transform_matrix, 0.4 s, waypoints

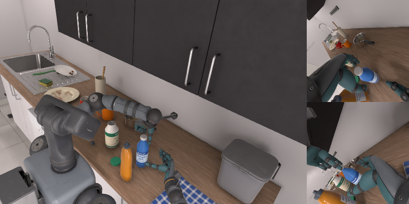R 441 -73 141, -8 100 -2, 100 8 0, 94, tips 15 -8 124, 21 101 125, 4 101 125, -12 101 121, -28 100 105. L 465 15 200, 0 0 -100, -45 -89 0, 73, tips 15 -3 124, 24 -90 126, 6 -91 126, -10 -40 66, -22 -39 59. Camera -140 -519 872, 66 56 -51, 68 -73 9
right matrix: -0.002 0.997 -0.083 0.441 0.024 0.083 0.996 -0.073 1.000 0.000 -0.024 0.141; gripper: 0.094; thumb: 0.015 -0.008 0.124; index: 0.021 0.101 0.125; middle: 0.004 0.101 0.125; ring: -0.012 0.101 0.121; little: -0.028 0.100 0.105
left matrix: 0.894 -0.448 0.001 0.465 -0.448 -0.894 -0.002 0.015 0.002 0.002 -1.000 0.200; gripper: 0.073; thumb: 0.015 -0.003 0.124; index: 0.024 -0.090 0.126; middle: 0.006 -0.091 0.126; ring: -0.010 -0.040 0.066; little: -0.022 -0.039 0.059

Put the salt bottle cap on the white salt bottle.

right little: -0.028 0.101 0.104
left matrix: 0.713 -0.697 -0.079 0.457 -0.701 -0.712 -0.048 0.043 -0.022 0.090 -0.996 0.235; gripper: 0.072; thumb: 0.015 -0.004 0.124; index: 0.024 -0.091 0.126; little: -0.021 -0.039 0.059
